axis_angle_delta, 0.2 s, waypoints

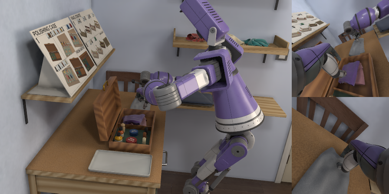R 551 -254 13, 0 2 -100, 23 -97 -2, 0, tips 16 37 121, 17 56 122, 6 43 68, -10 41 60. L 406 127 162, 23 -21 -95, -70 65 -31, 26, tips 15 -19 125, 15 -75 126, 6 -43 75, -10 -40 66. Base. Camera -147 1474 826, 34 -85 -39, -92 -39 5

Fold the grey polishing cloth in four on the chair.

right position: -0.1 0.1 -0.4; rotation: -0.64 0.75 -0.16 0.3; gripper: 0.0; thumb: 0.0 -0.1 0.1; index: -0.1 0.3 0.1; middle: 0.0 0.0 0.1; ring: 0.0 0.1 0.0
left position: 0.1 0.0 0.0; gripper: 2.6; thumb: 0.0 0.0 0.0; middle: 0.0 0.0 0.0; ring: 0.0 0.0 0.0
base: 0.0 0.0 0.0
